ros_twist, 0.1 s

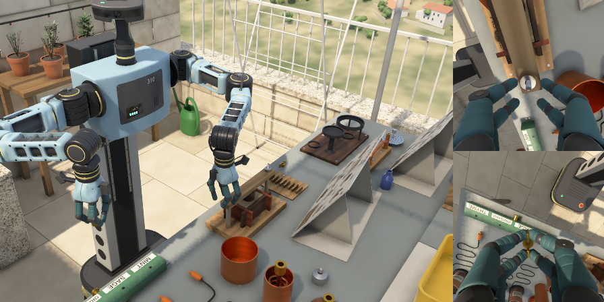R 371 -402 241, 0 0 -100, -41 91 0, 0, tips 19 -7 130, 19 6 130, -19 6 130, -19 -7 130. L 501 -28 153, 1 2 -100, 97 -26 0, 33, tips 18 25 131, 19 -24 131, -19 -23 131, -19 22 131. Base. Camera 1180 -890 1008, -52 67 -53, 78 63 3

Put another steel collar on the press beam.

right_twist: {linear: {x: 0.000, y: 0.000, z: 0.000}, angular: {x: 0.00, y: 0.00, z: 0.00}}
right_gripper: {position: 0.000}
right_thumb: {thumb_x: 0.000, thumb_y: 0.000, thumb_z: 0.000}
right_index: {index_x: 0.000, index_y: 0.000, index_z: 0.000}
right_middle: {middle_x: 0.000, middle_y: 0.000, middle_z: 0.000}
right_ring: {ring_x: 0.000, ring_y: 0.000, ring_z: 0.000}
left_twist: {linear: {x: -0.001, y: 0.002, z: 0.076}, angular: {x: 0.00, y: 0.00, z: 0.00}}
left_gripper: {position: 0.033}
left_thumb: {thumb_x: 0.000, thumb_y: 0.000, thumb_z: 0.000}
left_index: {index_x: 0.000, index_y: 0.000, index_z: 0.000}
left_middle: {middle_x: 0.000, middle_y: 0.000, middle_z: 0.000}
left_ring: {ring_x: 0.000, ring_y: 0.000, ring_z: 0.000}
cmd_vel: {linear: {x: 0.000, y: 0.000}, angular: {z: 0.00}}
